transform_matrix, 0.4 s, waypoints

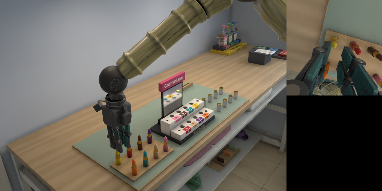R 680 201 969, 0 0 -100, 0 -100 0, 22. Base. Camera 82 685 1519, 63 -64 -44, -73 -68 -5
matrix: 1.000 -0.005 -0.001 0.680 -0.005 -1.000 -0.004 0.201 -0.001 0.004 -1.000 0.969; gripper: 0.022
base: 0.000 0.000 0.000

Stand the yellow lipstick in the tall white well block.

matrix: 1.000 -0.004 -0.002 0.679 -0.004 -1.000 -0.003 0.205 -0.001 0.003 -1.000 0.940; gripper: 0.032
